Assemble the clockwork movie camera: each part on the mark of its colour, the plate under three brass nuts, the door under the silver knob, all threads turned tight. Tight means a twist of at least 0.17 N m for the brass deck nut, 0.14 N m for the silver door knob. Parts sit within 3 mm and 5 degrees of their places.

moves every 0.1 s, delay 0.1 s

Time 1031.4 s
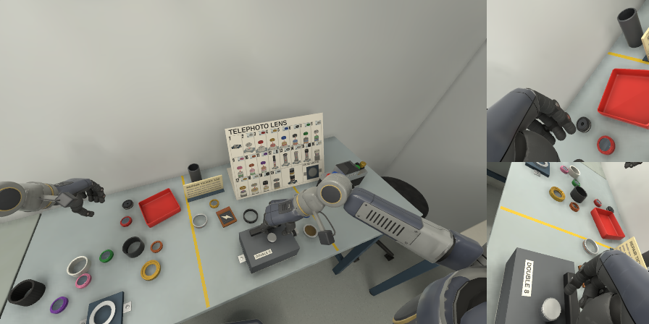C545 R525642318500600500400500509025t515519624i515575625m506543574r490541566l479540559e612593271 L387628331500600500494500400031t515476624i521431625m504430625r488430622l472428610e372581228

R547480504e516484475
R552482505e513486473
R552484505e510488475
R549486505e508489480
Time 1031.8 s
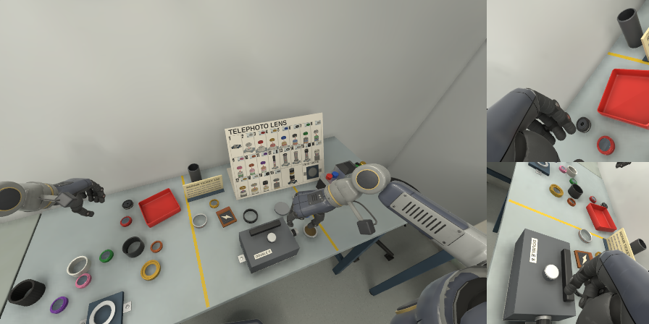C545 R546635320499600500400499509025t515519624i515575625m506543574r490541566l479540559e617587259 L387627331500600501494501400031t515476624i521431625m504430625r488430622l472428610e372581228

R543488504e506491485
R534490503e504493490
R525493502e502495494
R513496500e501497498
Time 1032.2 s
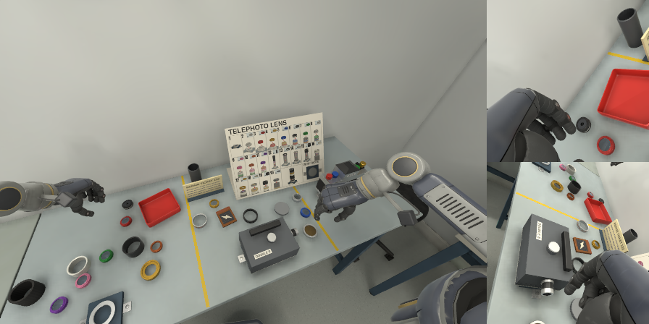C545 R562630322499600500400499509025t515519624i515575625m506543574r490541566l479540559e619584253 L387627331500600500493500400031t515476624i521431625m504430625r488430622l472428610e372581228

R504499499
hold
hold
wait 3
R499500499
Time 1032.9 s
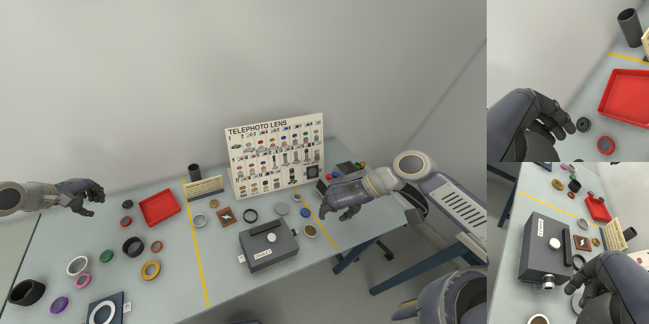C545 R563630322500600500400500509025t515519624i515575625m506543574r490541566l479540559e619584253 L387627331500600500494500400031t515476624i521431625m504430625r488430622l472428610e372581228

hold
hold
hold
hold
